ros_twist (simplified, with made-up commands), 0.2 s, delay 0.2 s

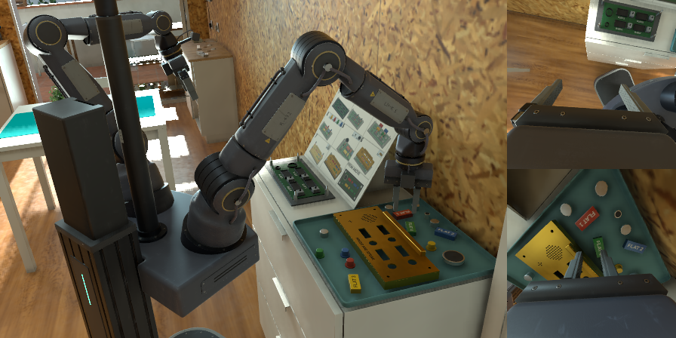R 431 -472 885, 0 1 -100, 37 -93 -1, 34. L 336 211 1123, 27 -15 -95, -50 -86 0, 110. Base. Camera -556 -875 1493, 66 62 -43, 66 -75 -7

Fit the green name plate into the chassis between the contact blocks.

right_twist: {linear: {x: 0.001, y: -0.008, z: -0.011}, angular: {x: 0.00, y: 0.00, z: 0.06}}
right_gripper: {position: 0.034}
left_twist: {linear: {x: 0.000, y: 0.000, z: 0.000}, angular: {x: 0.00, y: 0.00, z: 0.00}}
left_gripper: {position: 0.110}
cmd_vel: {linear: {x: 0.000, y: 0.000}, angular: {z: 0.00}}
